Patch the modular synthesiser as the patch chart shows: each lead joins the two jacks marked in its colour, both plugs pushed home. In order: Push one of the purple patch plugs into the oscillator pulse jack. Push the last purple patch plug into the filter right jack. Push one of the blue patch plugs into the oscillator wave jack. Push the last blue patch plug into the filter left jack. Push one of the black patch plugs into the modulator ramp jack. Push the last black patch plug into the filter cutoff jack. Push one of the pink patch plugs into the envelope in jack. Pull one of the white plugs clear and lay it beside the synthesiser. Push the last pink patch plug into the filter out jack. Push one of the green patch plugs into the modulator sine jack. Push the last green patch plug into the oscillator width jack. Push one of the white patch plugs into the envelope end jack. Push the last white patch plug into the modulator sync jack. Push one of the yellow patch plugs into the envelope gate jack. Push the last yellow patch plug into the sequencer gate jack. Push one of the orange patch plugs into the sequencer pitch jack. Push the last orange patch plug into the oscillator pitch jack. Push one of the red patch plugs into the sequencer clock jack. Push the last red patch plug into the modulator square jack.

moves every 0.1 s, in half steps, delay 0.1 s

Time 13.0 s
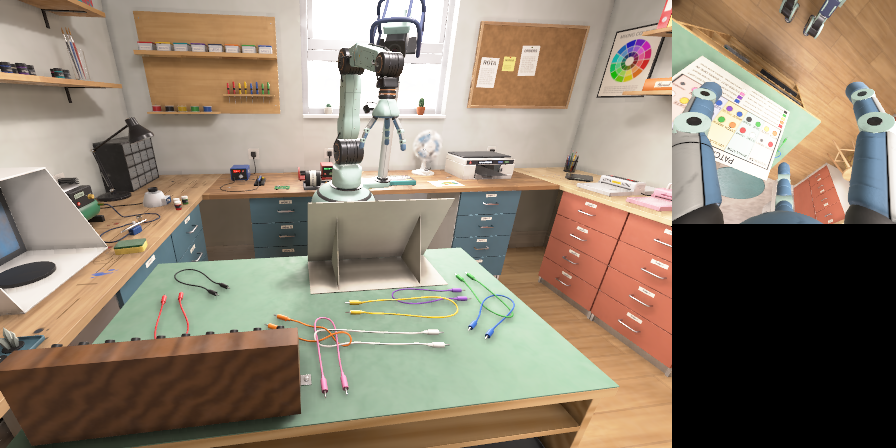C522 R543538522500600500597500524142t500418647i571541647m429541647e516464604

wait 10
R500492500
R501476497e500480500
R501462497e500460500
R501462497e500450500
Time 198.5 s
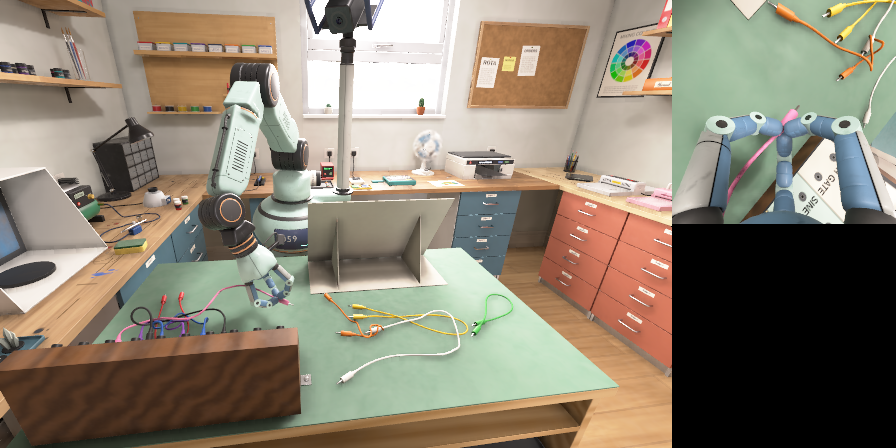C522 R467612399539592505534491406004t500489632i508504631m491506632e450494456

R427426493513562547500i496498498
R414444496510568546500t500505498m506495496
R406456497506572547500
R403468497500572546500t500505497
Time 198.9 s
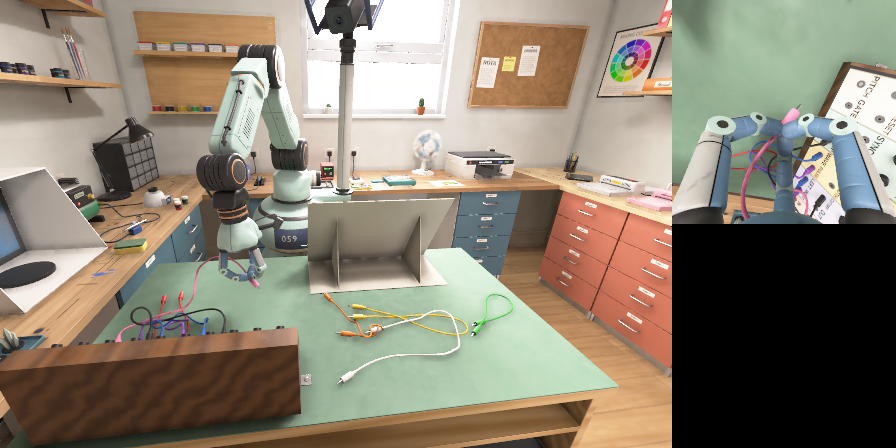C522 R450598398508600502487503401002t500490632i506503630m492506633e453483465

R400474489494568543500i497498498m507495495
R401478474489550530500
R406482456487528514500
R413488438486516507500
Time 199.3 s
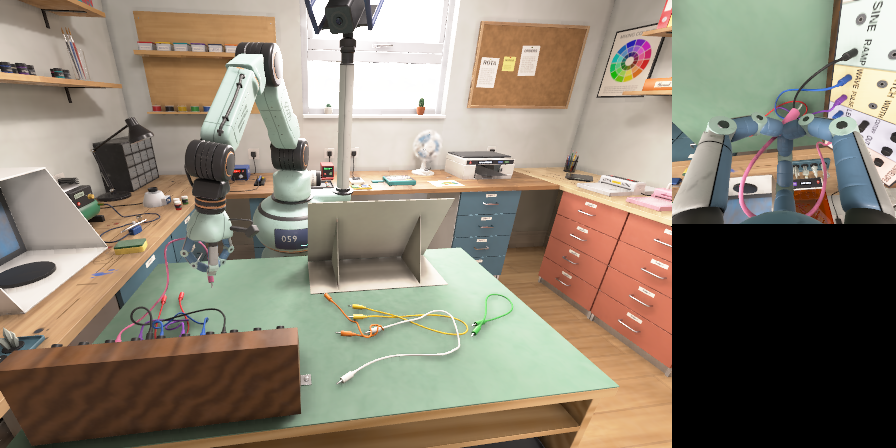C522 R428592394483599498448490415002t500490632i506503630m492506633e451482466

R423492424485512506500
R437498417485508506500
R444506412482506505500
R451522415485504506500
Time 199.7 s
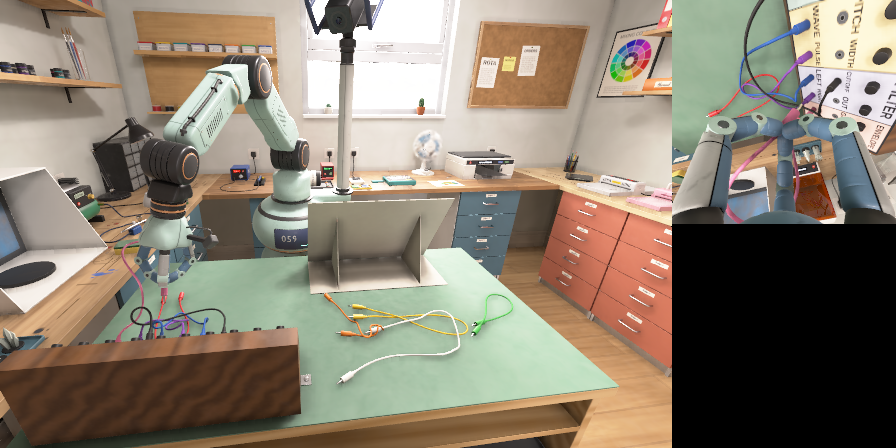C522 R413590377479597489442479421002t500490633i506503630m492506633e444490460

R459538426488502504500
R477546453
R493542476
R502524492t500504497i498499499m506495495
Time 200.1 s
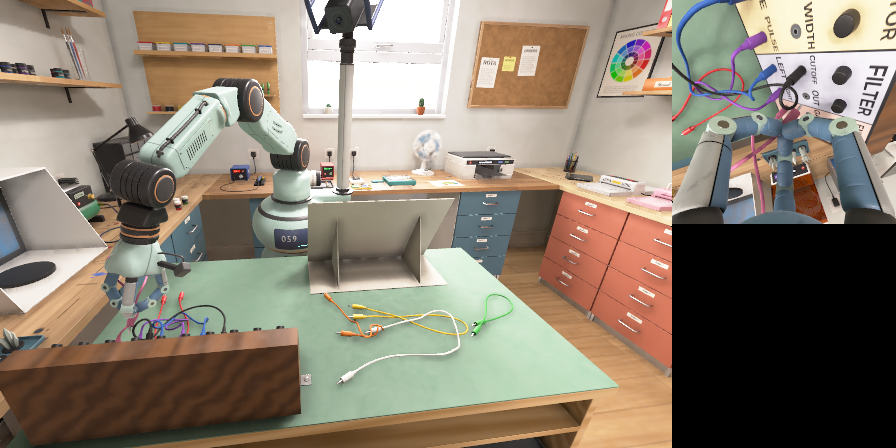C522 R406598364478596484441473424002t500490633i506503630m492506633e439503452

Rt500503498i499499500m505496497
hold
hold
Ri498499499m505496496
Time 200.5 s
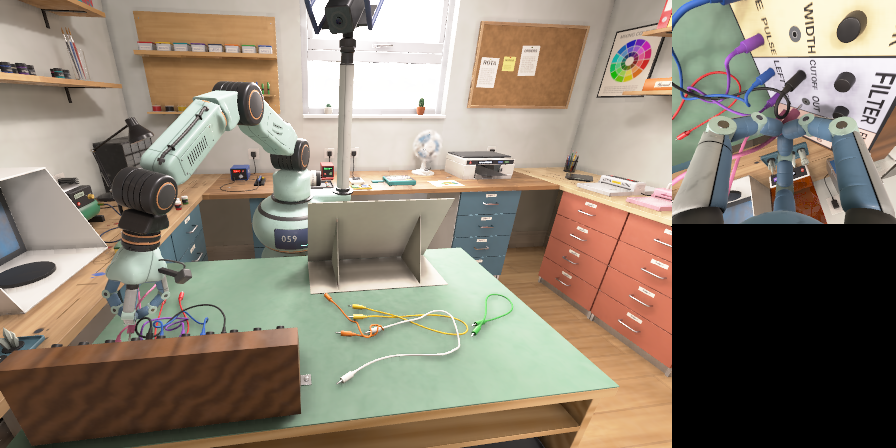C522 R406600363477596483441473424002t500490633i506503630m492506633e439505451

hold
R499502498
R497506492
R498512487501502502500
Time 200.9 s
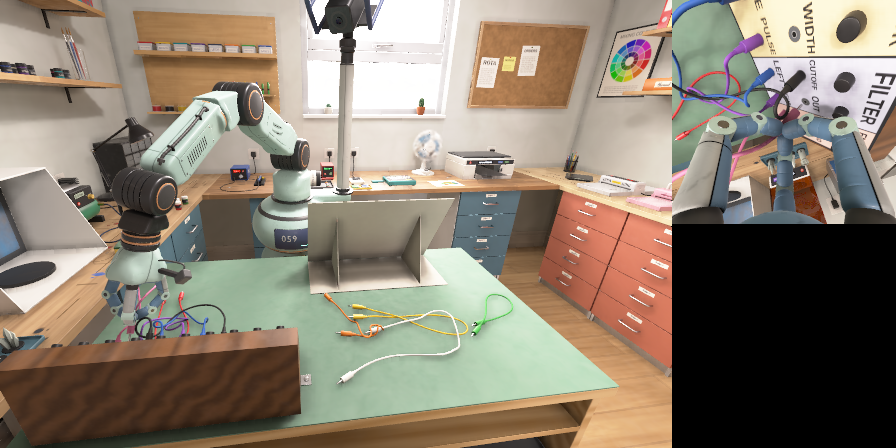C522 R406600363477596483441473424002t500490633i506503630m492506633e439505451

R500510490
hold
hold
hold
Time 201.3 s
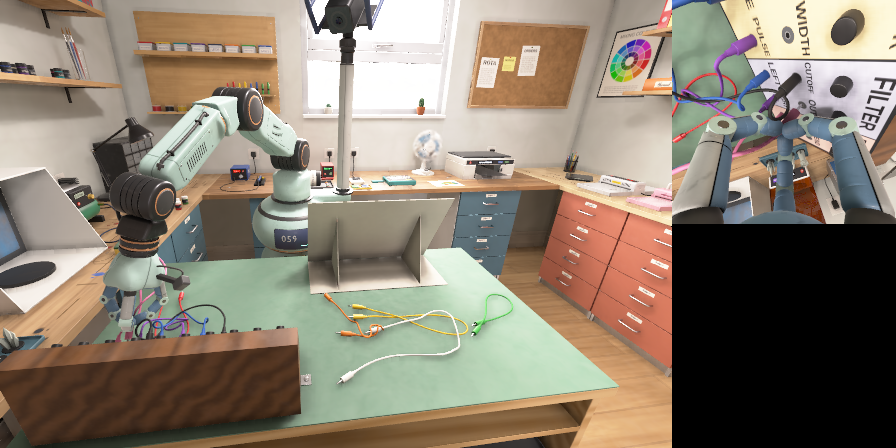C522 R406602361477596484440473424002t500490633i506503630m492506633e439508449

R499500498
hold
hold
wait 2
R494504499
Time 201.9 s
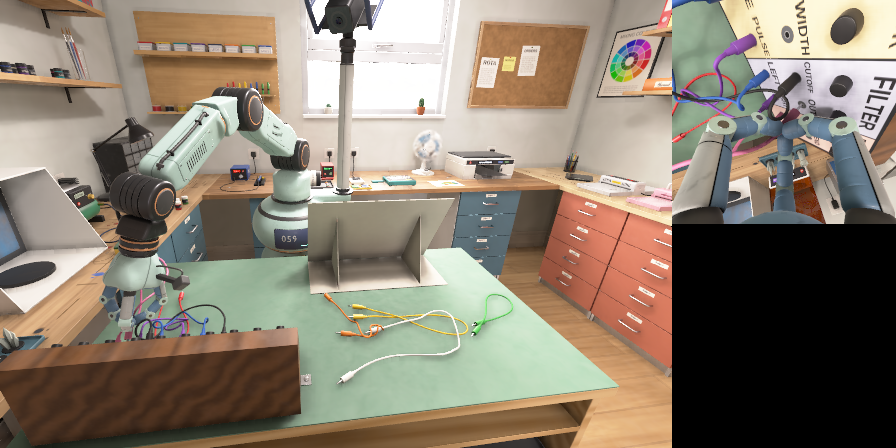C522 R405602361477596484440473424002t500490633i506503630m492506633e439508449

R491508497t500504498m505495496
R491510497
R492508498t500504497
R494504499i497499499
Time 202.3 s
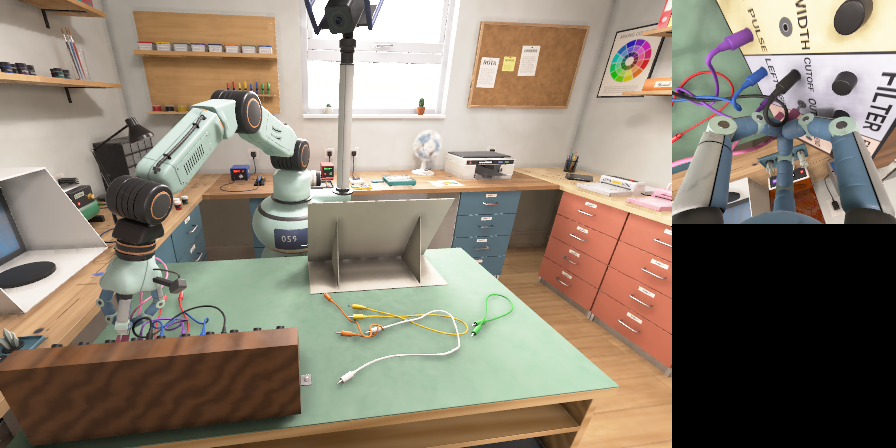C522 R404603360477596484440473424002t500490633i506503630m492506633e438510449

R496504498
R503504493
R512504489
R511504488t500505497m506495495
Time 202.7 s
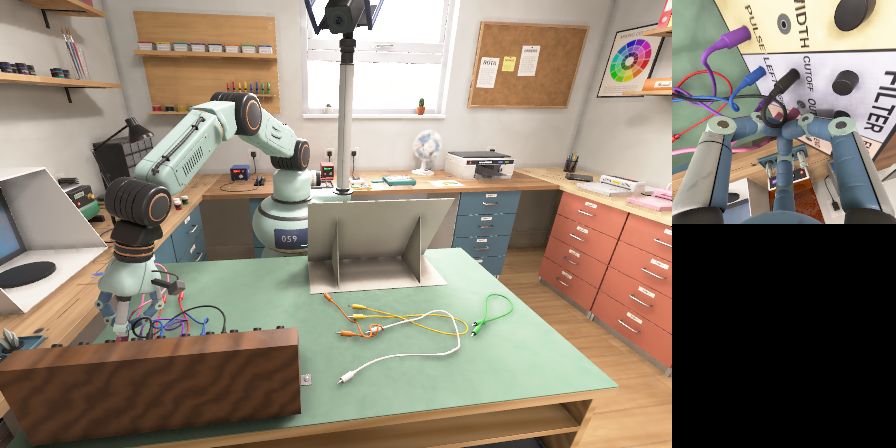C522 R404604360477596484440473425002t500490633i505503630m492506633e438511448

R506508488i497498498m507495494
Rt500506496i496498497m508495494
Rt500507496
hold
